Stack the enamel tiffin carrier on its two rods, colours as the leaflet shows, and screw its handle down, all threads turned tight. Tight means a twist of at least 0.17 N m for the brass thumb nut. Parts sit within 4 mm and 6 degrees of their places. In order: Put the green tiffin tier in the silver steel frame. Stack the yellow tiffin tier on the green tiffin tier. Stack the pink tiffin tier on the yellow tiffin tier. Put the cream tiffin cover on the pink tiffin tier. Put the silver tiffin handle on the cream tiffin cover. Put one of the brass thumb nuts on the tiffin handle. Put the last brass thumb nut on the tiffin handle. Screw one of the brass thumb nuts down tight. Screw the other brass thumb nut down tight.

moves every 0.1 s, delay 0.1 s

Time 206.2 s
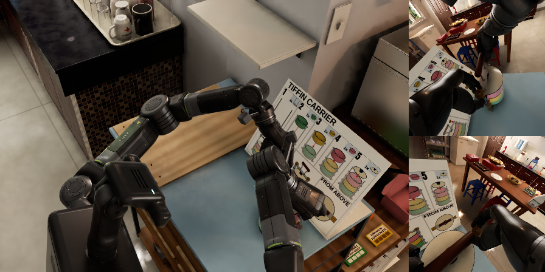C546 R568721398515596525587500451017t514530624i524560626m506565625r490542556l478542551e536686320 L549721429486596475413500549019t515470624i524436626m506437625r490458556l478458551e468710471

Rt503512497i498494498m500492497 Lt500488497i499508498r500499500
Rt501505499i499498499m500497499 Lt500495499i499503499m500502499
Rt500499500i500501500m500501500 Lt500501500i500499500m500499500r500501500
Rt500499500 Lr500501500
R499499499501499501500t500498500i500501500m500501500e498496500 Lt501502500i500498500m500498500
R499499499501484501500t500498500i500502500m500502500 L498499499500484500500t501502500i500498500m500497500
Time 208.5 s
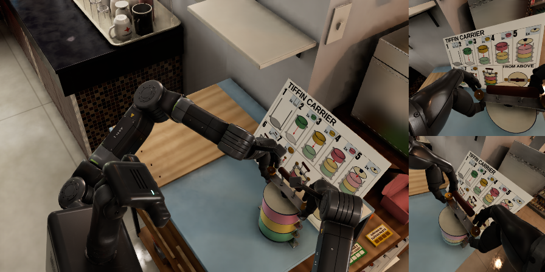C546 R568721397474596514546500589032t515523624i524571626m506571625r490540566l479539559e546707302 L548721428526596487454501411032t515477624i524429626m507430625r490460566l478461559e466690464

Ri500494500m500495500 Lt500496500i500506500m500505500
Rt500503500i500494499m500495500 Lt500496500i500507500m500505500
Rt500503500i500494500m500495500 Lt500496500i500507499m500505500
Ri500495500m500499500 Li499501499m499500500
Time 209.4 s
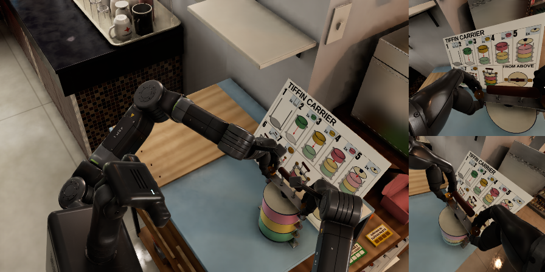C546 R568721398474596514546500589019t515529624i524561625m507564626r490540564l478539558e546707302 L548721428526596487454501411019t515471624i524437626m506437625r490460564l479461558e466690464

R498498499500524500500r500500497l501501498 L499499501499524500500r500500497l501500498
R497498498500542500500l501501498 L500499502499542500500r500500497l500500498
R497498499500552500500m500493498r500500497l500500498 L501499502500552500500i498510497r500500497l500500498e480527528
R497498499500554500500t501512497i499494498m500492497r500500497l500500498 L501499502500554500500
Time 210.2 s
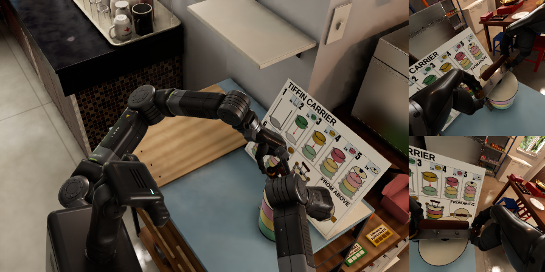C546 R568721398501596530600501496018t515529624i524560625m506564625r490541558l479541552e540691309 L549721429498596471400499505019t515471624i524437626m506438625r491459558l479460553e462708475

R497498501499541499500e486483543 L501499499500541499500e527508484
R497498500499521499500r499501499l500501499 L500499499499522499500
Lt500488497i498509497m500503499r500499499l500499499
R498498499500501501500 Lt499486496i498510497m500504499
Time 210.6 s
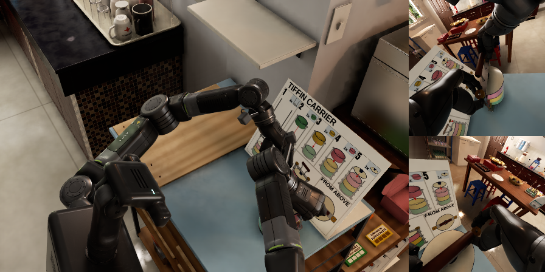C546 R568721398515595526587499451017t514530624i524560625m506564626r490541557l478542551e537686319 L549721429486596474413501549018t516471624i524437626m506439624r490459557l478459551e468710471

Rm499490496r500502499 Li498511497r500498499
Lm501504499
hold
Rt503514496
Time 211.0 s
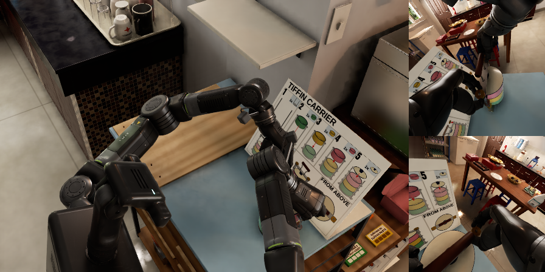C546 R568721398514596525587500451017t514530624i524560625m506564626r490543556l478542550e537686320 L549721429486596474413501549018t516471624i524437626m506439625r490457556l478458551e468710471

Rt501506498i499497499m500495498 Lt500493498i499505498m500502499
R499498500500501500500t500499500i500501500m501500500e497496502 Lt500501500i500499500m499500500
Rm500501500e496494502 Lm500499500
Rt500499500i500502500m500502500e496494501 L498499499500501500500t500502500i500498500m500498500
R499499499500488500500t500498500i500502500m500502500 L498499499500488500500t500502500i500498500m500497500
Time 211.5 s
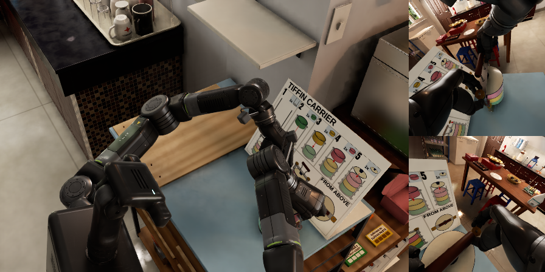C546 R568721398514596525587500450021t514528624i524561625m506566626r490543556l478542550e535684320 L549721429486596474413501549021t515472624i525435626m505438625r490457556l478458551e468710471

R500500498500467500500t500496500i500503500m500503500 L497499499501468501500t500503500i500497500m500496500
R500500497500452500500t501496500i500507500m500504499r500498503l500499501 L495498498501452501500t500505500i499494499m500493500r500500503l500501501
R500499496501448500500i500507500r500496504l501498505 L495498497500448500500t500503500m501495500r500502506l501502505e475478509
R501499497501447500500m500502499r500499505l500498504 L496499497500447499500i499497499r500502504l500502504
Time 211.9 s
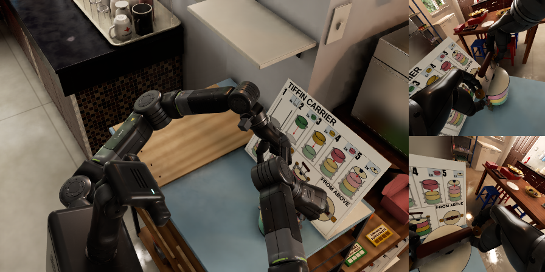C546 R568721398502596529600500494029t514525624i524567625m506570626r490542557l478541551e540689305 L548721429498596472400499506030t515476624i524431626m505432625r490457557l478459551e459705476

R502499498500447500500r500499504l501498506 L497499497500448499500r500502506l501502506
R502499499500447500500m500499500 L497499497500448500500i500501500
R502499500501447500500r500500502l501499504 L498499497499447500500r500501505l501500504
R502499500501449500500r500500502e512534514 L498499496500448500500r500500502l500500502e525472468
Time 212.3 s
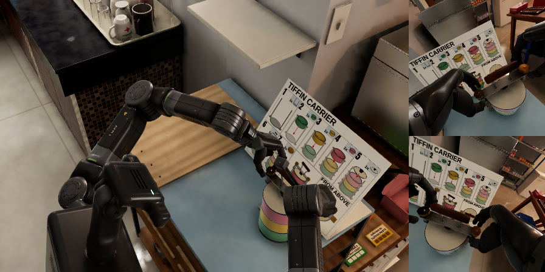C546 R567721398482596522578501563032t515524624i524570625m506571625r490540562l479539557e544701298 L548721428518596477421500438032t515477624i524429625m506430625r490459564l479461558e461695471

R501499500501464500500t500499501r500500502 L498498497500463500500
R500500500501483500500r500500502 L498497499501482500500r500500501l500500501
R498498500r500500502
Rr500500502 L498499500
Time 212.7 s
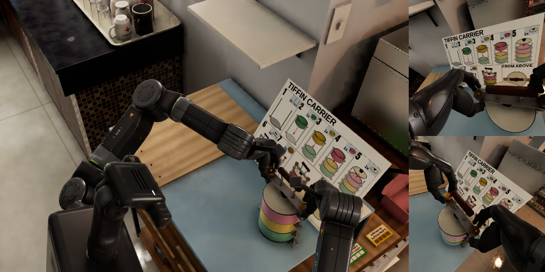C546 R568721397474596514546500589032t515523625i524570625m506570625r490540564l479539559e546707301 L548721428527596487454501411032t515477624i524430625m506430625r490460566l478461559e466689464

R498499500500500500500
hold
hold
Rt500506500i500496500m500496500 Lt500497500i500504500m500503500
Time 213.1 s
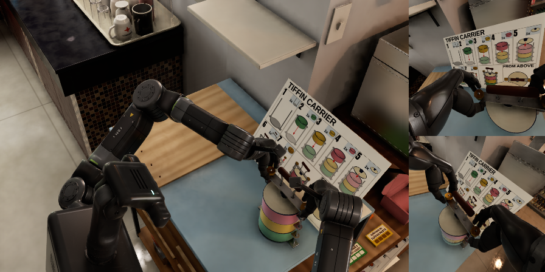C546 R568721397474596514546500589032t515523625i524570625m506570625r490540566l479539559e546707301 L548721428526596487454501411032t515477624i524430625m506430625r490460566l479461560e466689464

Ri500495500 Lt500496500m500504500
Rt500506500i500495500m500495500 Li500504500
Rt500506500i500495500m500495500 Lt500497500i500504500m500504500
Rt500501500i500495500 Lt500497500i500504500m500504500
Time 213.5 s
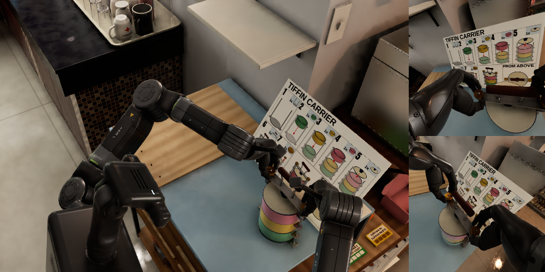C546 R568721397474596514546500589022t515528625i524565625m506566625r490540566l479539559e546707301 L548721428526596487454501411025t515473624i524434625m506434625r490460566l479461560e466689464

Ri500495500m501500500 Li500499500m500501500
Ri500495500 Lt500497500i500499500m500499500
Rt501509498i499498499m500497499 Lt500497499i499503499m500502499r500500499
Rt501515496i499496498m499493498r500500497l500501498 Lt500491498i499507499m500505499r500500497l500500497
Rl501500497 Lt501489497i499508498m500508498l501500497
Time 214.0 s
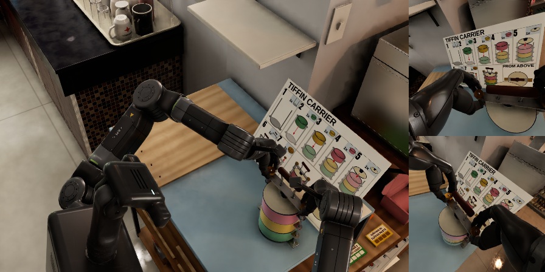C546 R568721397474596514546500589019t515529625i524562626m506565625r490540566l479539559e546707301 L548721428526596487454501411021t515471624i524434625m506435625r490460566l479461560e466689464

R499499499500507500500r500500497l501500497 L499499500500508500500t501489497r500500497
R499498499500526500500r500500497l501501497 L500499501499526500500t501488497i499508498m500507497r500500497l501499497
R498498498500544500500r500500497l500500497 L500499502499543500500r500500497
R497499499500553500500i499495499l500500498 L500499502500552500500t501486496r500500497e479529528
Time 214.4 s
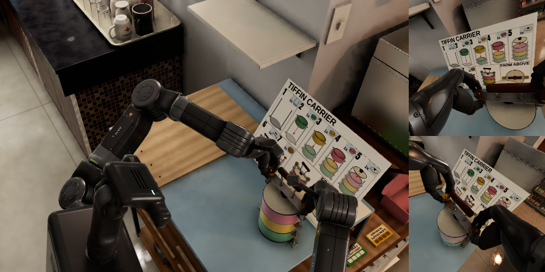C546 R568721397478596519565500576018t515530625i524562625m506565626r490540562l479540555e545703298 L548721428522596481435500424019t515470624i524436625m506437625r490460562l479460556e461694470

R497499499500554500500t502515496i499494498m500492497r500500497l500500498 L501499502500555500500i499508498m499507498r500500497l500500498
R497498500500553500500t502517495i498493498m500491496l500501498 L502499501500554499500l500500498
R497498500500553500500r500501497 L502499501499553499500r500499497l500500498e506525505
R497498500500554500500 L502499501500553500500
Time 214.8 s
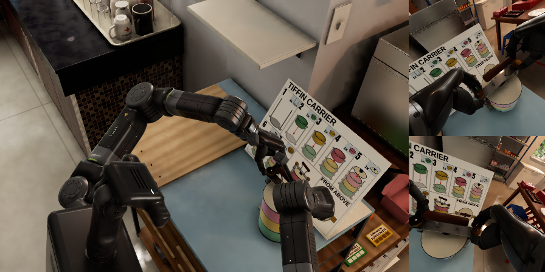C546 R568721398496596529599500512018t515531624i524562625m506565625r490540558l479540553e541692305 L548721428503596472401500488019t516470624i524436625m506437625r490460559l479460553e459705476

R496498500500554500500l500501499 L503499500500554500500l500499498
R497498500500540500500r499501499 L502499499499540499500
R498498500500520500500e493493523 L500499499499520499500r499499499
Lt499487496m501504498l500499499
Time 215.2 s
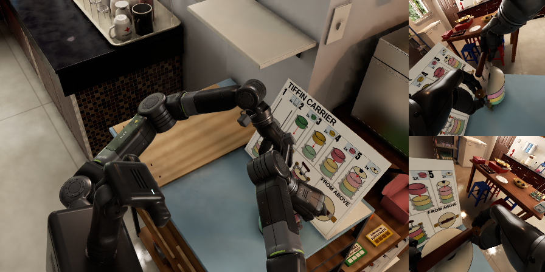C546 R568721398514596526588500452018t513531624i523562625m506566626r490541557l478541552e537686319 L549721429486596474412500548018t517470624i524436626m505439625r490459557l478459551e468710471

Rt505516495m500489496r500501499l500501499 Lt498491498i499507498m501502499
Lt498489497i499508498m501503499r500498499
Lt498488496i498509497m501504498
Lt498487496i498510497
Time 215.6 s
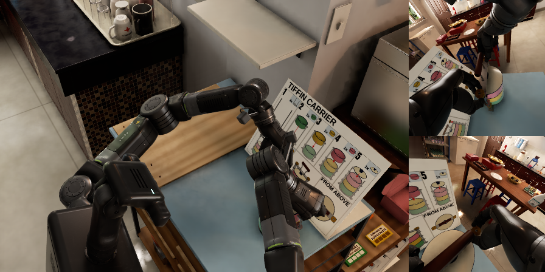C546 R568721398514596526587500451018t513531624i523562625m507566626r490542556l478542551e537686320 L549721429486596474413501549018t516470624i524435626m506438625r490457556l478458550e468710471

Lm500505498
R498498498 Lt499486496i498511497m500506498
hold
hold
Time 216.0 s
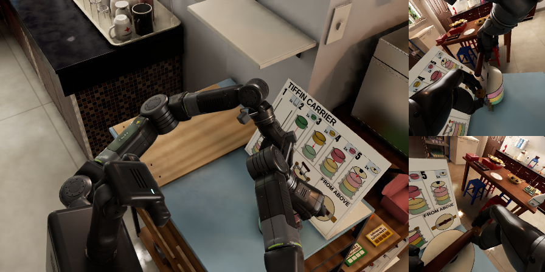C546 R568721398514596526587500451018t514531624i523562625m507565626r490542556l478542551e537686319 L549721429486596474413501549018t516469624i524435626m505438624r490457556l478458550e468710471

hold
Rt503510497i499495498m499493497e498497502 Lt499491498i499507498m500504499
R499498499500501500500t501502500i500499500m500498500 L498499498500501500500t500498500i500502500m500501500
Rt500499500i500501500m500501500e496494502 Lt500501500i500499500m500499500
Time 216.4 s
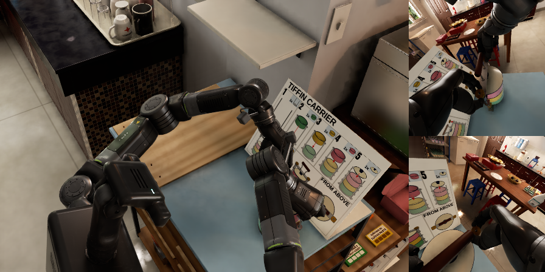C546 R568721398514596526587500451018t514531624i523562625m506565626r490542556l478542551e537686319 L549721429486596474413501549018t516470624i524435626m505438625r490457556l478458550e468710471

R499498499500498500500t500499500i500502500m500502500 L498499499500498500500t500501500i500498500m500498500
R500499499500480500500t500498500i500502500m500502500e503500480 L497499499500480501500t500502500i500498500m500497500
R501499498500460500500t500498500i500502500m500502500 L496499499500460501500t500502500i500498500m500497500
R501499497500449500500t500493500i500506500m500505500r500499502l500499501e516525453 L496498498500449500500t500505500i499495500m500494500r500501502l500501501e470482513
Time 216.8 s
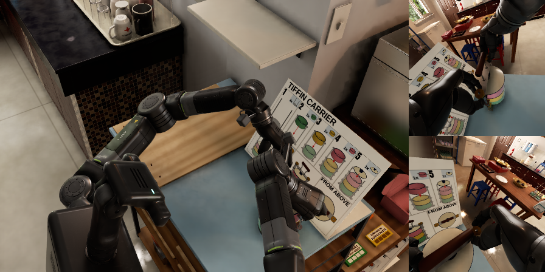C546 R568721398507596528597500475023t514528625i524565626m506568626r490542556l478542551e537685312 L548721429492596472403499525023t516472624i524432626m505435625r490457556l478458550e462708475

R501499497500447500500t501495500r500497503l501497503 L496499497500448500500i499496499m501495500r500504504l500501503
R503500498501447500500m500502500r500498506l500499504 L497499497500447500500i500498499r500502504l501502506
R503500499501447500500m500499499l500499503 L498499497500447500500r500501507l500501504
R502499499501447500500l501499506 L498498496500447499500t499501500r500500505e512469479
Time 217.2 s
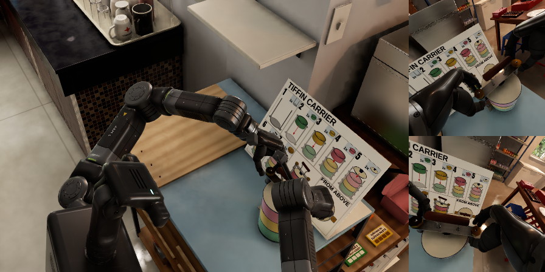C546 R567721397486596525589501546033t515524625i524570626m506572626r490540561l478540554e543697298 L548721428513596474411500454032t516476624i524429625m506430625r490459561l478460555e458698474

R502499500501447500500r500500502 L498498497500447500500r500500504l500500502
R502499500501454500500r500500502e510530517 L498498497500453500500r500500502
R500500501501472500500r500500502 L498499498501471500500r500500502
R499500501501489500500r500500502 Ll500500502
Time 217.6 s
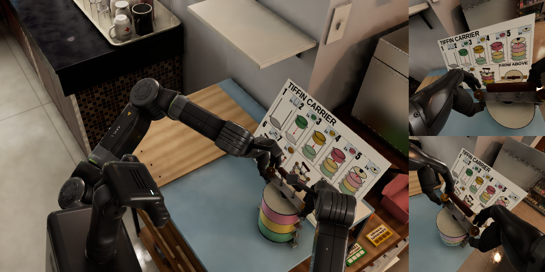C546 R568721397475596514550500587032t515523625i524570626m506571625r490540563l479539559e545705300 L548721427526595486451500413032t515477624i524429625m506430625r490459565l478460557e463690466

R498498500r500500502
L498498500
R499499499500500500500 Ll501500501
hold
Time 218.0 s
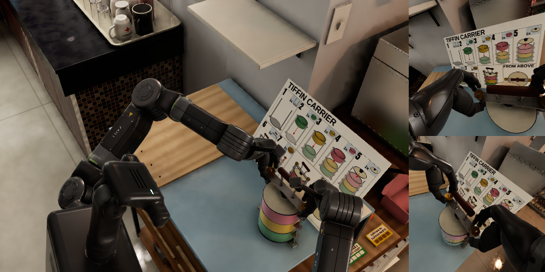C546 R568721397474596514546500589032t515523625i524570626m506571625r490540566l479539559e546708302 L548721428527596487454501411032t515477624i524429625m506430625r490459566l478460559e465688464

R499499500t500505500i500495500m500497500 Lt500496500i500503500m500503500l501501501
Rt500506500i500494500m500495500 Lt500495500i500504500m500504500
Ri500494500 Lm500504500
Rt500505500i500494500m500495500 Lt500496500i500504500m500504500
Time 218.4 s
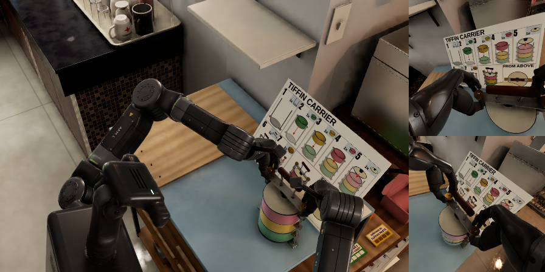C546 R568721397474596514546500589023t515528625i524565626m506567625r490540566l479539559e546708302 L548721428526596487454501411024t515473624i524433625m506433625r490460566l479461560e465688464

Rt500500499i500494500m500495500 Lt500496500i500504500m500504500
Ri500494500m500495500 Lt500496500i500504500m500504500
Rt501507498i499497499m500498499 Lt500499500i499500500m500501500
Rt501515497i499495498m500496498r500501498l500501498 Lt501492497i499503499m500503498r500500499l500500499
Rt502522494i498493497m500494497r500500497l501500497 Lt502484495i499506498m500506497r500500497l500500497
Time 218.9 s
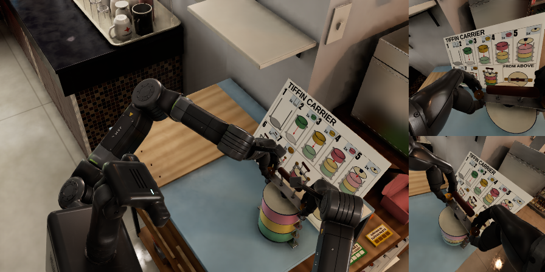C546 R568721397474596514546500589020t515528624i524561626m506564625r490540566l479539559e546708302 L548721428526596487454501411021t515472625i524435625m506436625r490460566l479461560e465688464

R499499499t502520494i499492497m500493497l501500497 Lt502482494i499508498m500508497l501500497
R499499499500506500500i499490496m499491496r500500497l501500497 L499499500499506500500r500500497
R499499499500524500500r500500497 L500499501499524500500t502483495i498509498m499508497r500500497l501499497
R498499498499542500500l500500498 L501499502500542500500
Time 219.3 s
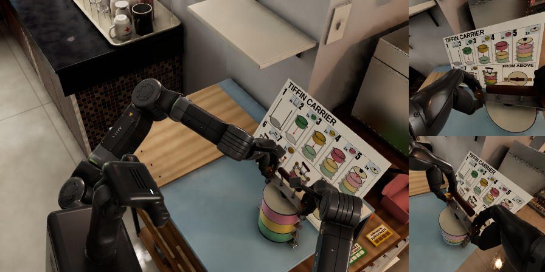C546 R568721397474596514548500588018t515530624i524561626m507565625r490540562l479539556e546707301 L548721428526596486452501412019t515469624i524435625m506436625r490460563l479461557e465689464

R497498498500552500500i498491497r500500497l500500498 L501499502500552500500r500500497e480529528
R497498499500554500500 L501499502500554500500i499509497r500500497l500500498
R497499499500554500500r500501497l500501498 L502499502500554500500
R497498499500554500500 L502499501500553499500t501483495r500499497l500500498
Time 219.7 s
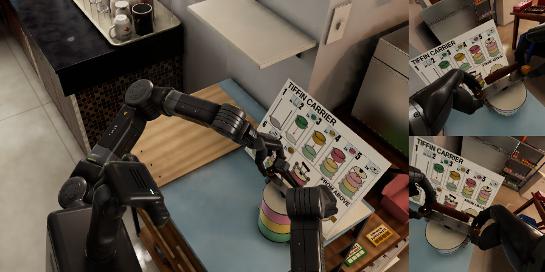C546 R567721397488596526591500541017t515531624i524561625m506565625r490540559l479539553e543699298 L548721428511596474409500459018t515469624i523435625m505437625r490460560l479460554e458699474

R497498500500555500500 L503498500499554499500
R497499500500556500500r499501499l500501499e485476552 L503499499500556500500
R497498500500541499500 L502499499499542499500r499499499l500499499e532516483
R498498499500520499500 L500499498499521499500
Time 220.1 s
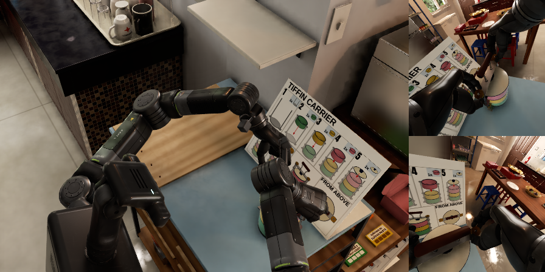C546 R568721397512596527591500460017t514531624i524561625m506565625r490541557l479541552e537687318 L549721429488596474408500540018t517470624i524435625m505438624r490459557l479460552e467710472

Rr500502499l500501499 Lt498483494m501505498
Lr500499499l500499499
hold
Rt502512497i499494498m500493498 Lt498489497i499506498m501503499
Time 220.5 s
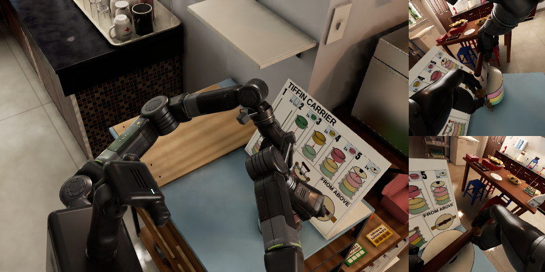C546 R568721397515596525587500451017t514531624i524561625m506565625r490543556l478542551e537686319 L549721429487596474413501549018t517469624i524435625m505438624r490458556l478459551e468711472

R499498499500501500500t501503500i500499500m500498500r500499500e497496501 Lt500498500i500502500m500501500l500501501
Rt500499500i500501500m500501500e496494501 L499498497500501501500t500501500i500499500m500499500r500501501
Rt500499500i500502500m500501500e496494501 Lt500501500i500499500m500498500
R499499498500494501500t500498499m500502499 L498499497501495500500t500502500i500498500m500498500
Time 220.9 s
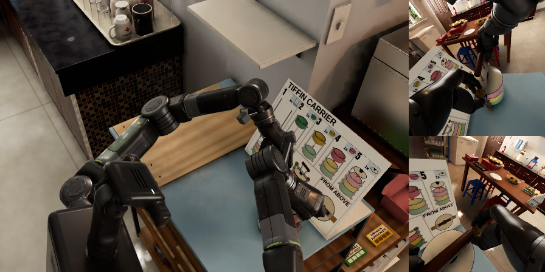C546 R568721398515596525587500451020t514529624i525562626m506567626r490542556l478542551e536685319 L549721429486596474413501549021t517471625i524433626m505437624r490458556l478459552e468711471

R500499498500475501500t500498500i500502500m500502500e506504474 L497499498501476500500t500502500i500497500m500497500
R501499498500456500500t500495500i500507500m500505500r500499502l500499502 L496498499500458500500t500505500i500496500m500495501r500500502l501500502
R501499497501447500500t501496500i499507500r500499504l500499503e516526453 L495498498500449500500t499505500i500498500m501495501r500500504
R502500498501446500500m500502500l501498506 L496499498500448500500t499503500r500501503l501501505
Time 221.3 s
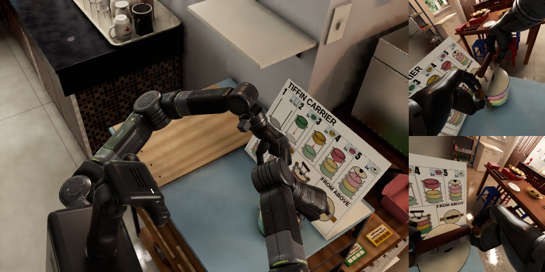C546 R567720398503596528599500488028t514526624i525567625m506570625r490541557l478541552e538686310 L548721428496596471401500513028t517475625i524430625m505433625r490459558l478460553e463709475

R503500499501446500500t501498500m500499500r500499506l500499504 L498499498500448500500t499501500r500501506l500501503
R503499499501446500500 L498499498499449500500e506473487
R502499500501446500500r500500504l500500502 L497499497499449500500m500499500r500500504l500500502
R502498500501452500500r500500502 L497498497500454500500r500500502
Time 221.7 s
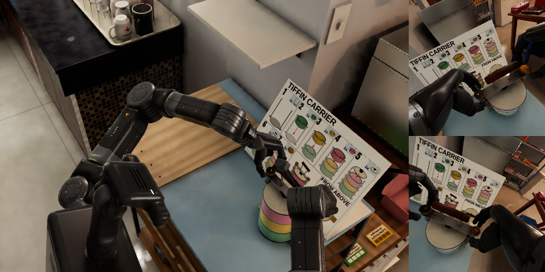C546 R567721397480596521575501566032t515523624i524571626m506570625r490540564l478540557e544700297 L548721428518596477422500437031t516477625i524430625m506430625r490460564l478461556e460697472

R501500500501470500500r500500502 L498499498501471500500
Rl501500501 Lr500500501l500500502
Rl501500501
hold
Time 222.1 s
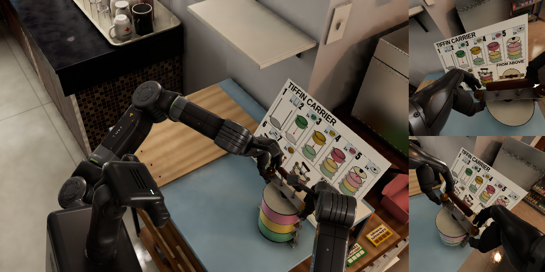C546 R568721397475596516555500584032t515523624i524571626m506570625r490540566l479540558e545704299 L548721428524596483440501420032t516477625i524430625m506430625r490460566l478461559e464694468

Rl500499501 L499499499500500500500l501500501
L500499499
hold
R500499500
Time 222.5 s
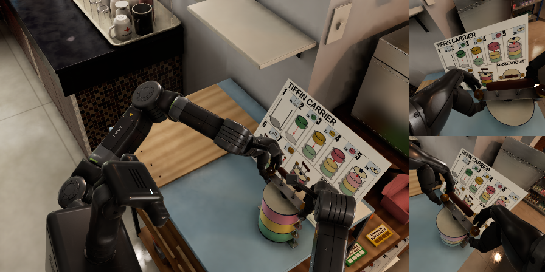C546 R568721397475596516555500583032t515523624i524571626m506570625r490540566l479539559e545704299 L548721428524596483440501420032t516477625i524430625m506430625r490460566l479461560e464694468

hold
R499499500
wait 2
Rt500503500i500496500m500496500 Lt499496500i499504500m500503500
Rt500504500i500495500m500495500 Lt499495500i499505500m500505500
Rt500504500i500495500m500495500 Lt500495500i500505500
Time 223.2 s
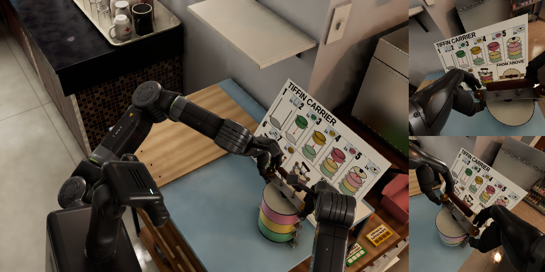C546 R568721397475596516555500583029t515524624i524569626m506568625r490540566l479539559e545704299 L548721428524596483440501420029t515475625i524432626m506431625r490460566l479461560e464694468

Rt500504500i500494500m500495500 Lt500495500i500505500m500505500
Rt500504500i500494500m501495500 Lt500495500i500501500m501500500
Rt500499500i500494500m501499500 Lt500500499i500501500
Rt500501500i500499500m500498499 Lt501493498i499504499m500504499r500500499l500500499
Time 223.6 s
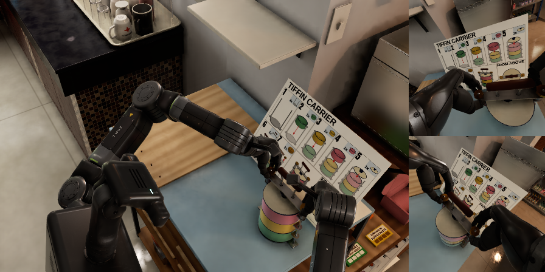C546 R568721397475596516555500583022t515527624i524563626m506564626r490540566l479539559e545704299 L548721428524596483440501420021t515471625i524435626m506434626r490460566l479461560e464694468

Rt501509498i499496499m499495498r500500499l500500499 Lt501487495i499508497m499508497r500500497l500500497
Rt502516496i499494498m499492497r500500497l501500497 Lt501487497i499508498
Rt501514496m500493497 Lr500500497
R498499500500504500500t501514496i499493497m500492497r500500497l501501497 L498498500500504500500m500506498r500500497l501499498e497500502
R498499499500522500500i499492497r500500497l501501497 L499499501500522500500l501499498e487508513
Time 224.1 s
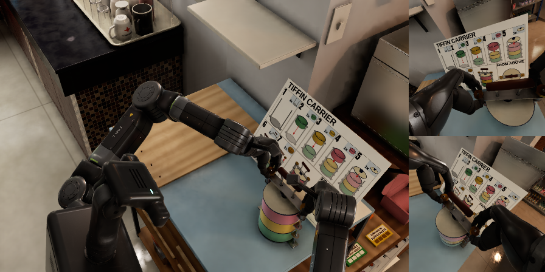C546 R568721397475596516555500583019t515529624i524562626m506563625r490540563l479539557e545704299 L548721428524596483440501420019t515470624i524436626m506435625r490460563l479461557e464694468

R497499498500541500500 L500499502500540500500r500500497l501499498
R496498498500551499500t502515496i498493498m500491497r500500497l500500498 L500499503499550500500t501487496i499507498m500507498r500500497l500500498
R497498499500553499500t503515496i498492498r500500497l500500498 L501499502499552500500t500485495i499508497m500508497l500500498
R497499500500553500500t505517495i498491497m500490496 L502499502500552500500t499484494i498509497r500499497l500500498
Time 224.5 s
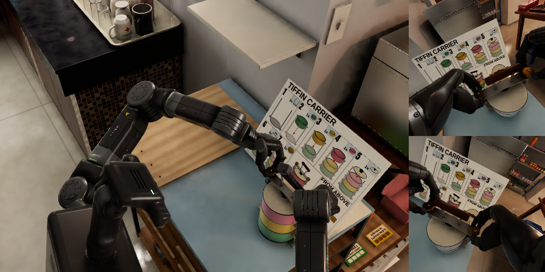C546 R568721397488596526591500542018t513529624i525562625m506564626r490540560l479540554e542695298 L548721428510596473407500462018t517469624i524437626m506436625r490460559l479460554e458703475

R497499500500553500500t505518495i498490497m499489496r500501498l500501498 L502498501500552499500t498483494m500508497l500500498
R497499500500554500500 L502498500499552499500l500499498
R497498500500549500500t506518495 L502498500499548499500r499499499e528511484
R497498500500531500500m500490496r499501499l500501499 L501498499499530500500
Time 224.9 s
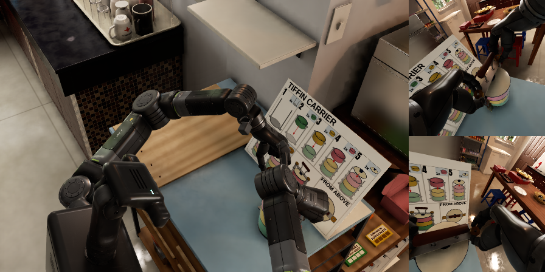C546 R568721397508596528596500471018t513529624i525561625m505563626r491541557l479541552e537686314 L549721428491596473405500532018t518469624i523436625m505436625r490459557l479459552e466710473

R498498500499513500500 L500498498500513500500t495485495m501506498r499499499
L498498498500503500500t494483494m501506498r500498499
Rt507519495r500502499 L498498498t493483494
Rt507518495i498492497r500501499 Lt495484495i499509497
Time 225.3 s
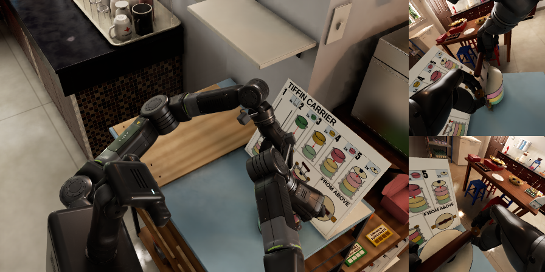C546 R568721397514596525588500453018t512529624i524561626m506563626r490541557l478542551e536685318 L549721429486596475413500549018t520469624i524436625m505437624r490457556l478458551e468710471

Rt503509498i499496499m500495498 Lt496492498i500504499m501503499r500501500
Rt499500500i500500499m500500501r500499501 Lt501500500i499500500m501500500
R499499500501501500500t500499500i500501500m500501500 Lt500501500i499499500m500499500
Rt500498500i500502500m500501500 Lt500502500i499498500m500498500
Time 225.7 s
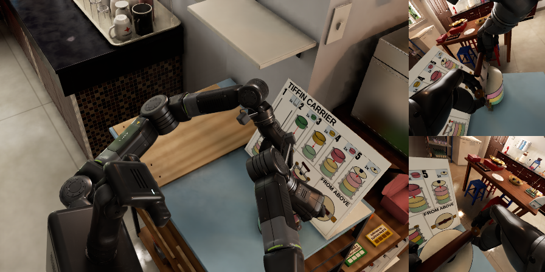C546 R568721397514596525588500453020t512528624i525562625m506564627r490542556l478542551e536685318 L549721429486596475413500549020t520471624i524435626m505436625r490458556l478458551e468710471

R499499499500489500500t501498500i500502500m500502499 L498499498500490500500t500502500i500498500m500498500
R500499499500472500500t501497500i500503500m500503499 L497499499500473500500t500503500i500497500m500497500
R500499499500459500500t501496500i500508500m500506499r500499503l500500503 L497499500500461500500t500504500i500497500m500496500
R500499499500455500500t502497500i499507500r500499506l500499503e510517461 L497498499500457500500t498504500i500497500m500497500r500501504l500500503
